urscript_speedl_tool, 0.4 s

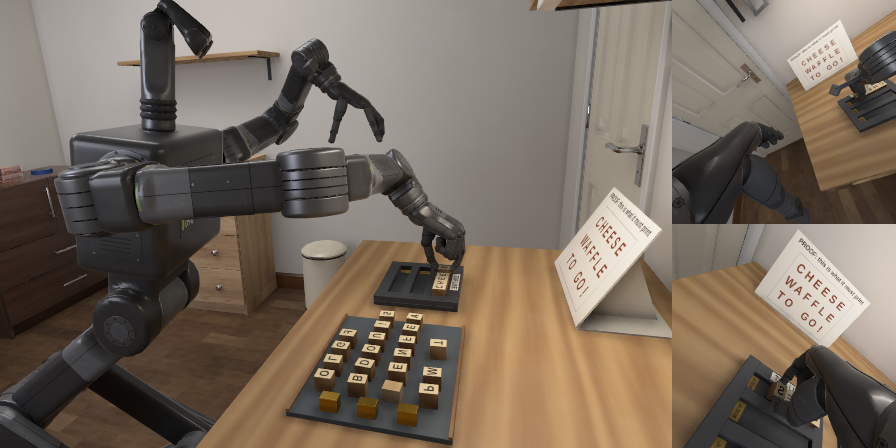R 201 360 891, 0 100 0, 95 0 -30, 9, tips 15 30 124, 15 64 125, 7 45 63, -10 43 56, -22 42 51. L 42 123 1175, 0 100 0, -99 0 14, 96, tips 15 12 123, 21 -106 124, 4 -106 125, -13 -107 122, -28 -104 102. Base. Camera 406, -1 28 96, 100 5 0

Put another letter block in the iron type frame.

speedl(in_tool([-0.007, 0.000, 0.011, 0.00, 0.00, 0.00]), a=5) # right
rq_move(230) # right
set_thumb([-0.003, -0.037, 0.010]) # right
set_index([-0.005, 0.037, 0.010]) # right
set_middle([0.000, 0.000, 0.000]) # right
set_ring([0.000, 0.000, 0.000]) # right
set_little([0.000, 0.000, 0.000]) # right
speedl(in_tool([0.000, 0.000, 0.000, 0.00, 0.00, 0.00]), a=5) # left
rq_move(0) # left
set_thumb([0.000, 0.000, 0.000]) # left
set_index([0.000, 0.000, 0.000]) # left
set_middle([0.000, 0.000, 0.000]) # left
set_ring([0.000, 0.000, 0.000]) # left
set_little([0.000, 0.000, 0.000]) # left
set_base([0.000, 0.000, 0.000])
